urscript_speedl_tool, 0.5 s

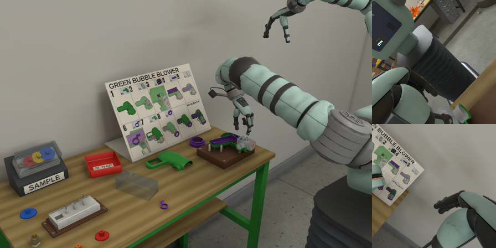R 325 244 1252, 0 100 0, -59 0 81, 81, tips 13 -10 103, 18 89 104, 3 90 105. L 213 547 1127, 1 100 0, -67 0 74, 23, tips 13 -15 105, 13 -64 106, 5 -36 62. Base. Camera 674, 1 43 91, 100 -2 0

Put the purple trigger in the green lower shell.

speedl(in_tool([0.000, 0.000, 0.000, 0.00, 0.00, 0.00]), a=5) # right
rq_move(0) # right
set_thumb([0.000, 0.000, 0.000]) # right
set_index([0.000, 0.000, 0.000]) # right
set_middle([0.000, 0.000, 0.000]) # right
speedl(in_tool([0.000, 0.000, 0.000, 0.00, 0.00, 0.00]), a=5) # left
rq_move(68) # left
set_thumb([0.000, 0.041, -0.005]) # left
set_index([0.000, -0.038, -0.006]) # left
set_middle([0.000, 0.000, 0.000]) # left
set_base([0.000, 0.000, 0.000])
